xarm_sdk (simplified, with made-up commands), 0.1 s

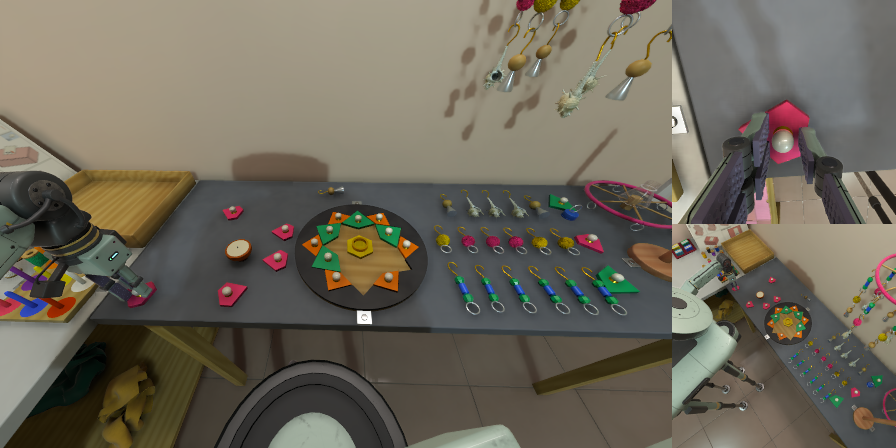R 569 341 28, 0 0 -100, -34 -94 0, 25. Base. Head -13 45. Camera 235 -19 462, 69 -16 -70, -23 -97 0
arm.set_servo_cartesian([569.3, 341.0, 28.3, -179.9, -0.2, -19.8])
arm.set_gripper_position(178)
base.move(0.0, 0.0, 0.0)
head.move(-13.4, 44.7)

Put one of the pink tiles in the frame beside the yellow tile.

arm.set_servo_cartesian([569.4, 341.0, 29.2, -179.9, -0.2, -19.8])
arm.set_gripper_position(1)
base.move(-0.1, 0.0, 0.0)
